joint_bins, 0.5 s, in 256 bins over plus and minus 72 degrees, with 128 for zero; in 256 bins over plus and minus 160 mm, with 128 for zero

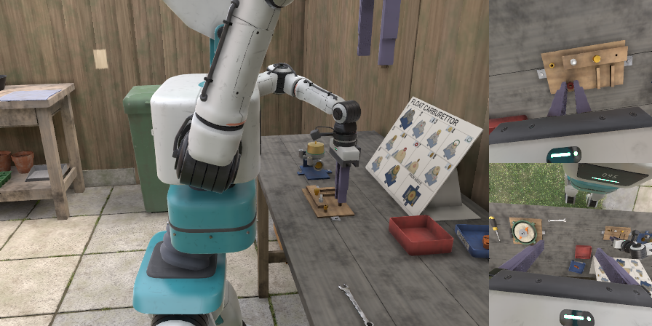R joints 163 9 -128 65 -20 110 -137, 360 -94 1342, 0 0 -100, 0 100 0, 128. L joints 95 57 -105 117 88 -80 64, 400 247 886, -1 0 -100, -9 100 0, 17. Torso joints 364. Base. Camera 107 -919 1437, 1 94 -35, 100 -2 -2

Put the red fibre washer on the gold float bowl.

128 128 128 127 128 128 128 255 141 146 131 129 138 115 110 30 127 128 128 128
